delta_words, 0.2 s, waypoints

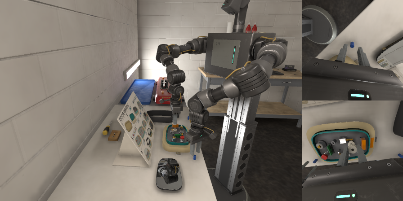R 150 519 1006, 1 100 1, -3 -1 100, 25. L 231 576 772, 0 100 0, -85 0 -53, 32. Base. Camera 625, 0 35 94, 100 0 0

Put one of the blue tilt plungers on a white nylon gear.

R right 19 down 9 near 49 tipnear 1 ccw 11 close 25 L right 0 tipaway 0 B500500500
